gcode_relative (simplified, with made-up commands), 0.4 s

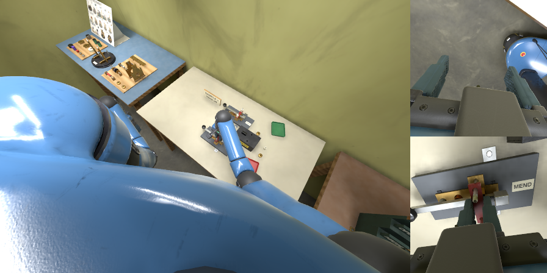R 465 81 68, 0 0 -100, -30 -96 0, 17. L 300 596 123, 0 0 -100, 0 -100 0, 94. Base. Camera 87 23 855, 40 16 -90, 38 -93 0

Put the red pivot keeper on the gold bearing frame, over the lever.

T1 G91 G1 X0.3 Y-0.1 Z-4.8 A-0.1 B0.1 C0.0 S28.0
